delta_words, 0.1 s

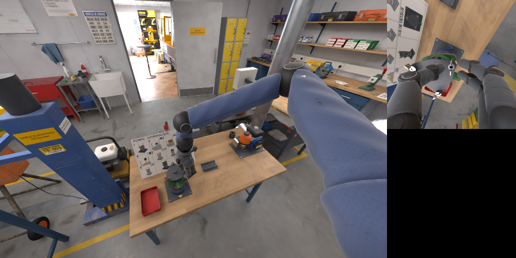R -51 665 425, -4 100 5, 65 6 -75, 30, tips 0 -27 177, 15 25 178, -15 25 178. Base. Camera 884, 0 63 77, 100 0 0

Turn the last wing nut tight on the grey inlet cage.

R right 18 down 1 away 1 tipnear 3 tipright 2 open 1t500499500i500500500m500500500 B500500500
